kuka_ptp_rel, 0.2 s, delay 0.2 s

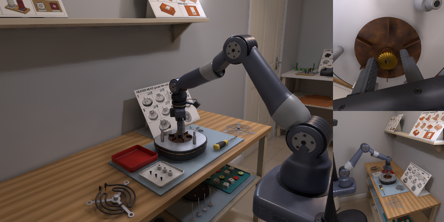R joints -1 48 66 0 65 134, 607 6 114, 1 0 -100, -73 68 -1, 39. Torso joints 539. Base. Camera -108 803 571, 67 -67 -31, -72 -69 -5

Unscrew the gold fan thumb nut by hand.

PTP_REL {A1 -0.05, A2 0.05, A3 -0.05, A4 -0.07, A5 0.05, A6 5.73}
GRIP(1.4)
